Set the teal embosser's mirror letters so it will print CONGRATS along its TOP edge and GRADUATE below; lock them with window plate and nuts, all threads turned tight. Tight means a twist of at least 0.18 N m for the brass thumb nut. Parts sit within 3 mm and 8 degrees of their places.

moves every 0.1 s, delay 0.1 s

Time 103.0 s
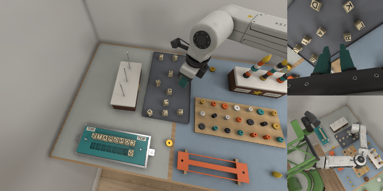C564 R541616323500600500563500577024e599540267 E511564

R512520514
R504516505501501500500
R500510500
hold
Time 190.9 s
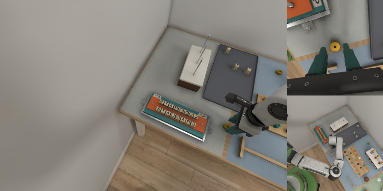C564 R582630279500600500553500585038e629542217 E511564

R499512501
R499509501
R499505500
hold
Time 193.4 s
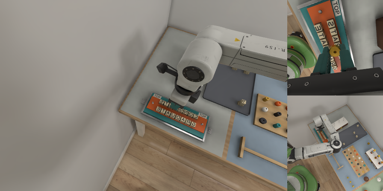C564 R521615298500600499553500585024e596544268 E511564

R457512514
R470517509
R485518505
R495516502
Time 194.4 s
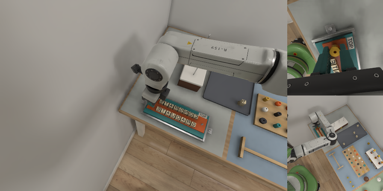C564 R507624303500600500553500585024e583550275 E511564

R501499500
hold
hold
R500500500
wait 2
R500500500
R500501500
R500502500
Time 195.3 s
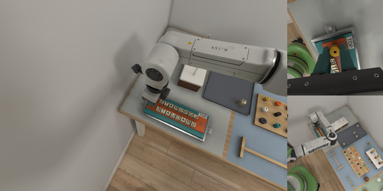C564 R507624303500600500553500585024e583550274 E511564

R500502500
R500502500
R501501500
R501501500
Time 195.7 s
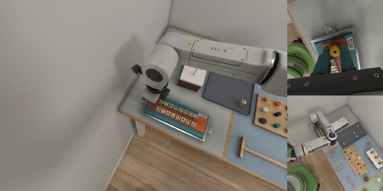C564 R507625303500600500553500585024e583550274 E511564

R500502500
hold
R500501499
hold
R501500499
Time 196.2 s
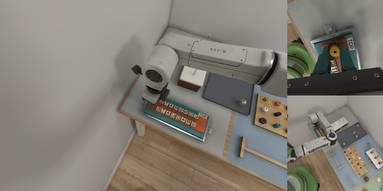C564 R507626303500600500553500585024e583551274 E511564

R501501500
hold
R500501500
R500501500
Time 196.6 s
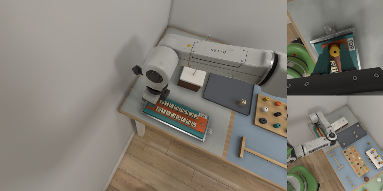C564 R507626303500600500553500585024e583551274 E511564

R500501500
hold
hold
R500501500500500500510
R500501500500500500507
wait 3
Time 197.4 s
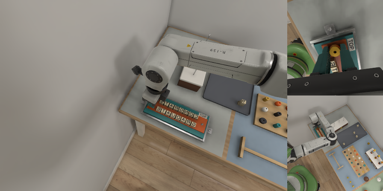C564 R507627303500600500553500585031e583551274 E511564

hold
R500497500
R500492500
R500490500
R500491500
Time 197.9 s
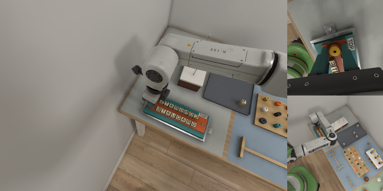C564 R507625303500600500553500585031e583550274 E511564

R501494500
hold
R500499500500500499481
hold
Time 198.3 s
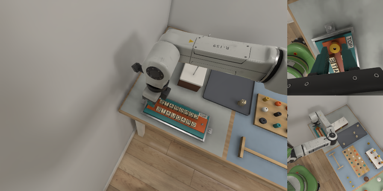C564 R508623303500600500553500585031e583549275 E511564

R500499500500500500500
hold
hold
hold
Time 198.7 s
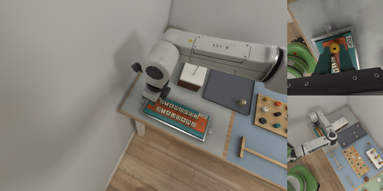C564 R508623303500600500553500585013e584549275 E511564

R500504499
R500510499
R500511500500513500500
R500508500500537500500
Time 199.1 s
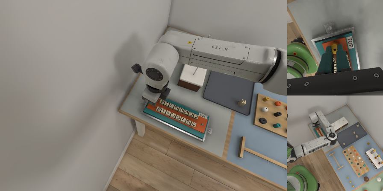C564 R507624303500600500554500584012e583550275 E511564

R500508500500554500500e499519493
R500508500500559500500e499523491
R500508501500560500500e498523491
R500508501500560500500e498523491
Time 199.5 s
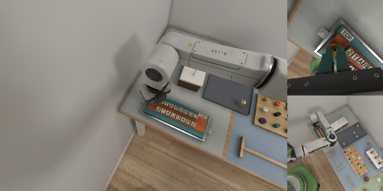C564 R507624303500600500597500524012e583557272 E511564

R501508501500561500500e497523490
R501508501500561500500e497522490
R501508501500560499500e496523489
R501508501500560499500
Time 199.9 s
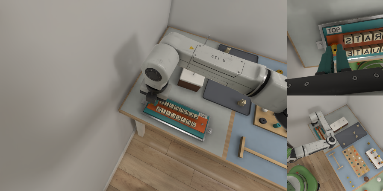C564 R507624303500600500580500440012e582565268 E511564

R501508501500561500500
R502508500500561500500
R502508500500547499500
R502508500500524499500
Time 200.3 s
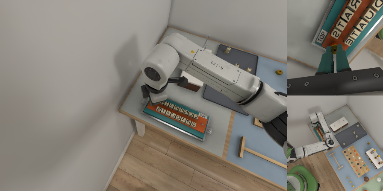C564 R507624303500600500507500400012e580573264 E511564

hold
hold
R502503500
R502499500500497499500
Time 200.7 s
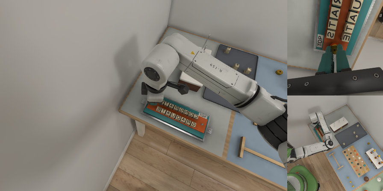C564 R507624303500600500495500400012e580574264 E511564

R502498500500478500500
R501498500500457500500
R500498500500446500500
R500499499500444500500
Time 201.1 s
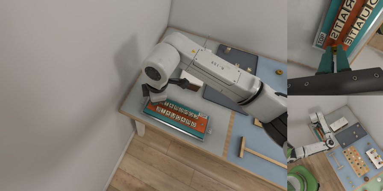C564 R508624303500600500536500407012e582567267 E511564

R500499499500445500500e504484507
R500500500500445500500
R500500500499445500500
R500500500499445500500
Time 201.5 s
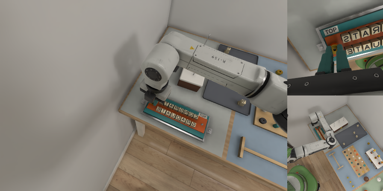C564 R508624303500600500593500463012e583560270 E511564

R500499500500444500500
R500499500500444501500
R500500500500445501500e501487505
R500501500500449500500
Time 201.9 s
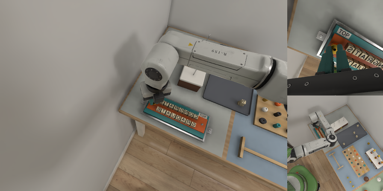C564 R507624303500600500594500533012e583554273 E511564

R500505500500467500500
R500509500500491500500
R501508500500521500500
R501508500500544500500e499519493
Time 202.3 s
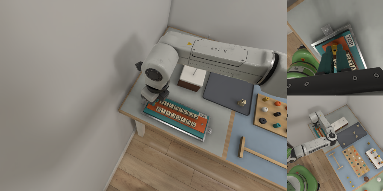C564 R507625303500600500568500573012e583551274 E511564

R501509500500554500500
R501509500500557500500
R500509500500557500500
R500509500500557500500
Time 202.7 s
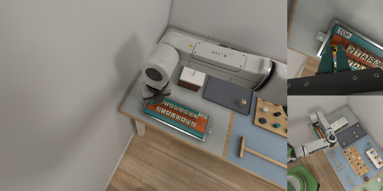C564 R507624303500600500600500502012e583559271 E511564

R501509500500557500500e496524489
R501509500500557500500e495525488
R501509500500557500500e495524488
R501509500500557500500e494524488
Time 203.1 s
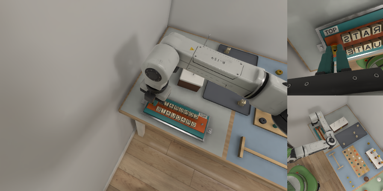C564 R507625303500600500570500428012e582567267 E511564

R501509500500557500500
R501509500500554500500
R501509500500535500500
hold
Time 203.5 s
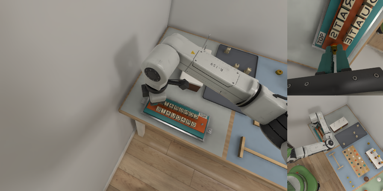C564 R507625303500600500501500400012e580574263 E511564

hold
hold
R501503500
R501499500500498499500
R501498500500479499500
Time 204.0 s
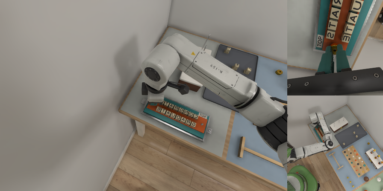C564 R507624303500600500497500400012e580574263 E511564

R501498500500458500500
R501499500500447500500
R500499500500445500500
R499499500499444500500
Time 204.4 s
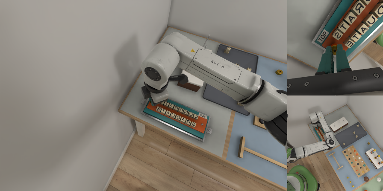C564 R508624303501600500555500416012e582566268 E511564

R500500500499444501500e503485507
R500500500500445501500
R500500500500445500500
R500499500500445500500
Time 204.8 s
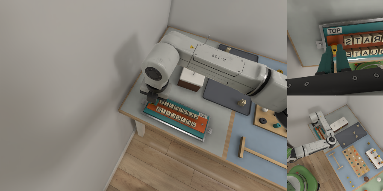C564 R507624303500600500598500483012e583559271 E511564

R500500500500445500500
R500500500500444501500
R500501500500448500500e500490504
R501505500500468500500
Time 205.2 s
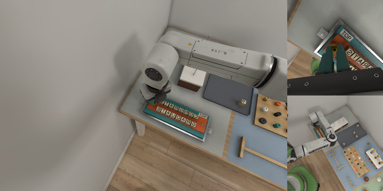C564 R508624303500600500580500560012e583552274 E511564

R500509499500492500500
R500509500500521500500
R500509500500543500500
R500509500500554500500
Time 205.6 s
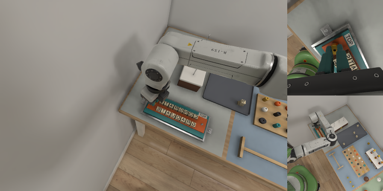C564 R507625303500600500581500558012e583554273 E511564

R500509500500557500500
R500509500500557500500
R500509500500557500500e497524490
R500509501500557500500e496525489
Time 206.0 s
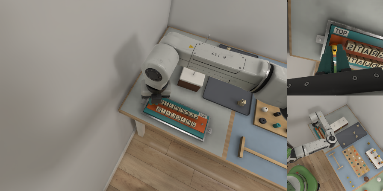C564 R507625303500600500598500481012e583561270 E511564

R501509501500557500500e495525488
R501509501500557500500
R501509501500557500500
R501509501500557499500
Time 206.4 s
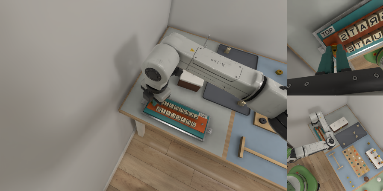C564 R507625303500600500554500416012e581570266 E511564

R501509501500554499500
R501509501500535500500
R501509501500514500500
hold
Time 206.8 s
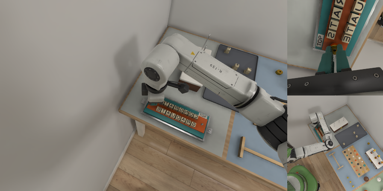C564 R507625303500600500497500400012e579575263 E511564

hold
R502504500
R502499500500497500500
R502498500500478500500
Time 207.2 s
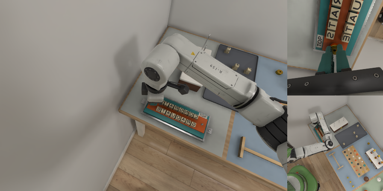C564 R507624303500600500498500400012e580574263 E511564

R500498500500458500500
R500499500500448499500
R500500500500445500500
R500500500500444500500e504484508
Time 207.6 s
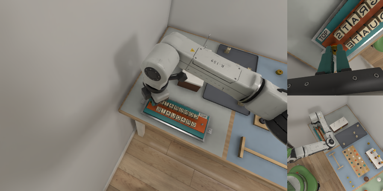C564 R508624303501600500563500422012e582566267 E511564

R500499500500444500500
R500499500500445500500
R500500500500445501500
R500500500499445501500
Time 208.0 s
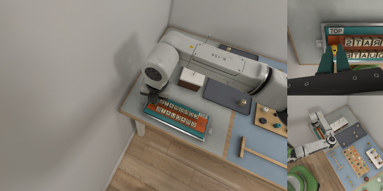C564 R508624303500600500600500493012e583559271 E511564

R500500500499445500500
R500500500500444500500e500488505
R500501500500448500500
R500505500500467500500
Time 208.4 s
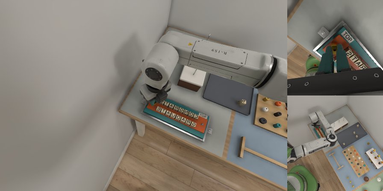C564 R508624303501600500575500567012e583553273 E511564

R500509500500492500500
R500509499500521500500
R500509499500544500500
R500509499500554500500
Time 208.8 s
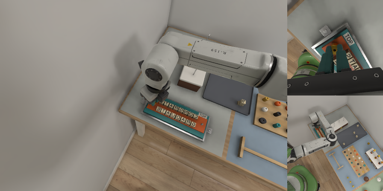C564 R507625303500600500587500550012e583555273 E511564

R500509500500556500500
R500509500500557500500e497524490
R500509500500557500500
R500509500500557500500
